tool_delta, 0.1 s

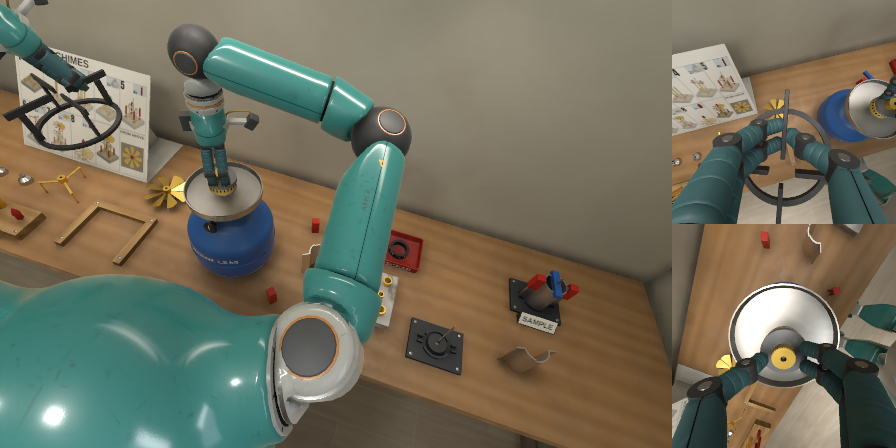R -177 489 496, 0 100 1, 20 1 -98, 34, tips 0 -26 145, 12 25 146, -12 25 147. L -427 373 573, 26 89 39, 82 1 -57, 0, tips 0 8 145, 12 -7 146, -12 -7 146. Camera 1502, 9 79 61, 99 -11 0

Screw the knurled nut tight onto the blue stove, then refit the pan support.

R500500501500500447491t500504500i500497500m500496500 L500500499500500500500t500467477i500528483m500531479
